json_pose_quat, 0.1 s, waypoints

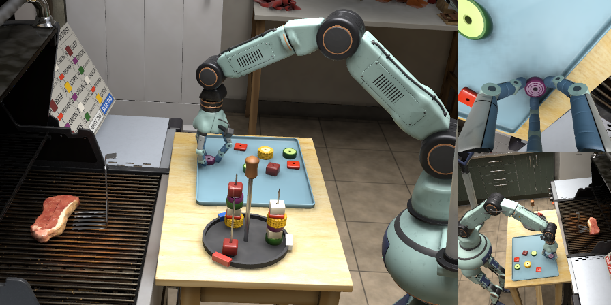R 580 17 965, 0 0 -100, 91 41 0, 34, tips 0 -24 147, 23 13 147, -21 12 148. Base. Camera 18 1499 1832, 28 -83 -47, -94 -35 6
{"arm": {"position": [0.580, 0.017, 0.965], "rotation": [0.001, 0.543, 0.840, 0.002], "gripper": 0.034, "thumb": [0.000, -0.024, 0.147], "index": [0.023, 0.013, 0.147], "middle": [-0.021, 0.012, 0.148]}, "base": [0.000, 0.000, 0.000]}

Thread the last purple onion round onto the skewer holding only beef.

{"arm": {"position": [0.580, 0.017, 0.964], "rotation": [0.002, 0.543, 0.840, -0.002], "gripper": 0.017, "thumb": [0.000, -0.015, 0.143], "index": [0.013, 0.007, 0.142], "middle": [-0.010, 0.006, 0.142]}}
